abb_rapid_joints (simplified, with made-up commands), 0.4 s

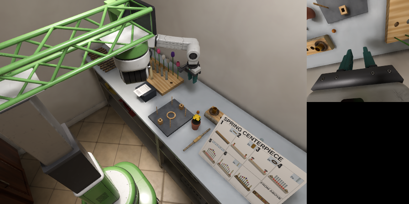R joints -61 78 101 105 -72 -79 -43, 764 43 203, 9 -1 -100, 6 100 0, 33. Torso joints 602. Base. Camera 50 -551 1057, 35 55 -76, 79 -61 -8
MoveAbsJ [-60.8,78.2,100.9,104.8,-72.2,-79.0,-43.2], v10, fine, tool0;
g_MoveTo 33.2;
Set_torso [602.5];
Set_base [0.0,0.0,0.0];

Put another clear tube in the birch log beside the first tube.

MoveAbsJ [-73.7,79.6,102.0,98.2,-75.6,-75.2,-25.8], v400, fine, tool0;
Set_base [0.0,0.1,0.0];
